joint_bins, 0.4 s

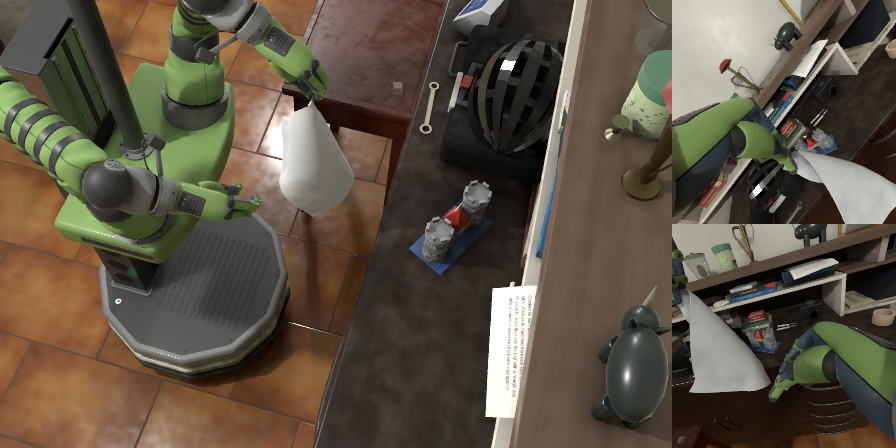R joints 30 -35 9 119 37 52 -9, 398 -285 1404, 27 66 -70, 95 -32 6, 11, tips 17 23 147, 15 64 144, 6 34 82. L joints -58 36 16 42 -64 90 30, 493 -152 1557, 32 19 -93, -92 32 -25, 0, tips 16 -28 147, 15 -43 145, 7 -37 68. Torso joints 527. Camera 739 -908 2548, -13 47 -88, 96 28 1

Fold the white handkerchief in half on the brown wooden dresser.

128 128 128 128 128 128 128 21 128 128 128 128 128 128 128 128 128 128 128 128 128 128 128 128 0 128 128 128 128 128 128 128 128 128 128
